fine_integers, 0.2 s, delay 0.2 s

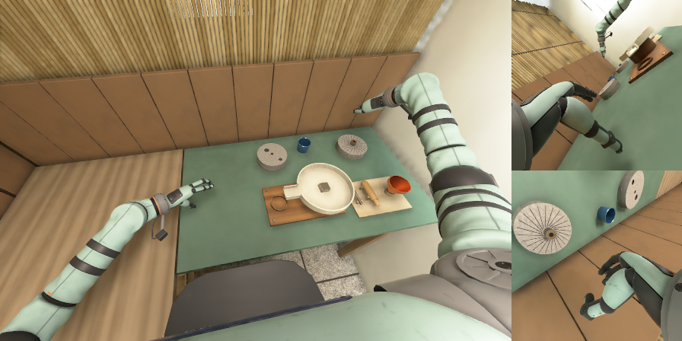R 618 -547 199, 67 -50 -54, 26 85 -45, 26, tips 13 12 91, 13 66 92, 5 36 62. L 418 108 63, 29 -50 -82, -41 71 -58, 81, tips 13 10 103, 18 -89 104, 3 -89 105. Base. Camera 99 -15 612, 58 -11 -81, -17 -98 1
61835,-54679,19948,731,22290,-6900,2621,1320,1248,9094,1307,6608,9173,531,3648,6223,41798,10819,6255,-7451,27542,-8731,8060,1272,1027,10333,1784,-8898,10428,343,-8947,10526,0,0,0

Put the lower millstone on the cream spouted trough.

59364,-55292,8250,9269,24592,-3072,2648,1324,1263,9096,1289,6597,9166,524,3686,6219,41799,10835,6288,-7445,27538,-8742,8060,1266,1024,10334,1784,-8896,10429,343,-8945,10527,4,7,1
